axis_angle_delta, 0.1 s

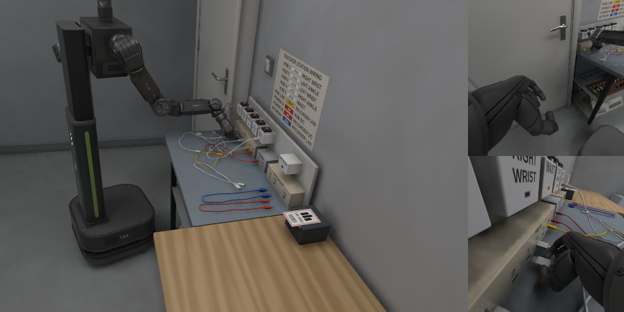R 580 -388 18, 50 -17 -85, -28 -96 2, 6, tips 13 26 91, 15 50 93, 6 38 52, -8 36 46, -18 35 42. L 272 317 180, -14 -51 -85, -97 26 0, 15, tips 14 -20 90, 14 -58 91, 6 -37 62, -8 -34 56, -18 -33 50. Base. Camera -400 -1719 843, 52 70 -49, 83 -54 10

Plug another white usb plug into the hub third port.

right position: 0.2 -0.1 0.2; rotation: -0.90 -0.01 -0.43 1.2; gripper: 0.0; thumb: 0.3 1.5 -0.8; index: 0.4 -1.5 -0.9; middle: 0.0 0.0 0.0; ring: 0.0 0.0 0.0; little: 0.0 0.0 0.0
left position: 0.0 0.0 0.0; rotation: 0.86 -0.50 0.00 0.1; thumb: 0.0 0.0 0.0; index: 0.0 -0.1 0.1; middle: 0.0 0.0 -0.1; ring: 0.0 0.0 0.0; little: 0.0 0.0 0.0
base: 0.0 0.0 0.0
